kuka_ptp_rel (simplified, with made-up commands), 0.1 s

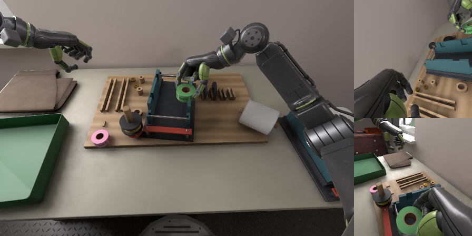R joints 61 28 -44 89 89 -78 14, 489 -27 189, -40 39 -83, 70 71 0, 34, tips 15 12 124, 15 77 125, 6 45 63, -10 43 56, -22 41 51. L joints 85 61 -73 79 112 -62 -30, 567 305 220, 7 -18 -98, -70 69 -18, 11, tips 17 -28 106, 18 -66 107, 6 -43 74, -10 -40 66, -21 -39 59. Torso joints 343. Base. Head 0 52. Camera 98 1 545, 62 0 -79, 0 -100 0

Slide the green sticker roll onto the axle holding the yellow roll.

R: PTP_REL {A1 0.32, A2 -2.09, A3 -1.44, A4 1.39, A5 -2.69, A6 1.12, A7 3.96}
R: GRIP(18.5)
L: GRIP(11.5)
